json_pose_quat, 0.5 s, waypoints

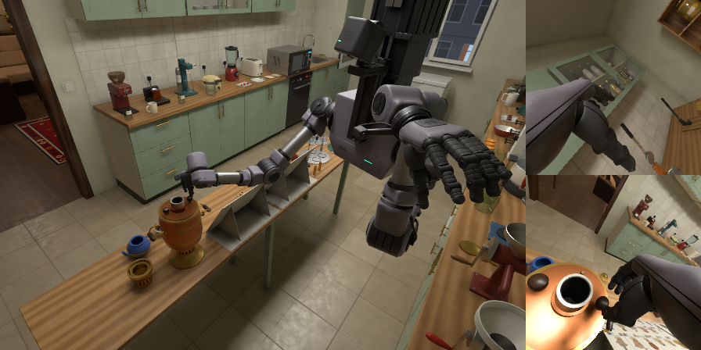R 589 -435 358, 1 2 -100, -6 -100 -2, 31, tips 15 24 124, 23 69 125, 5 70 125, -11 40 66, -27 37 59. L 512 433 867, 27 67 -69, -50 -51 -69, 96, tips 15 12 123, 26 -105 124, 5 -106 125, -16 -106 122, -40 -102 103. Base. Camera 923 541 1117, -50 -67 -55, -81 58 4
{"right": {"position": [0.589, -0.435, 0.358], "rotation": [0.009, -0.999, 0.030, -0.006], "gripper": 0.031, "thumb": [0.015, 0.024, 0.124], "index": [0.023, 0.069, 0.125], "middle": [0.005, 0.070, 0.125], "ring": [-0.011, 0.040, 0.066], "little": [-0.027, 0.037, 0.059]}, "left": {"position": [0.512, 0.433, 0.867], "rotation": [0.392, -0.870, 0.299, -0.022], "gripper": 0.096, "thumb": [0.015, 0.012, 0.123], "index": [0.026, -0.105, 0.124], "middle": [0.005, -0.106, 0.125], "ring": [-0.016, -0.106, 0.122], "little": [-0.040, -0.102, 0.103]}, "base": [0.000, 0.000, 0.000]}

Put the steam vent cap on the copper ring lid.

{"right": {"position": [0.491, -0.472, 0.404], "rotation": [0.152, -0.959, -0.223, -0.083], "gripper": 0.028, "thumb": [0.015, 0.025, 0.124], "index": [0.022, 0.069, 0.125], "middle": [0.005, 0.069, 0.125], "ring": [-0.011, 0.040, 0.065], "little": [-0.027, 0.037, 0.060]}, "left": {"position": [0.511, 0.433, 0.867]}}
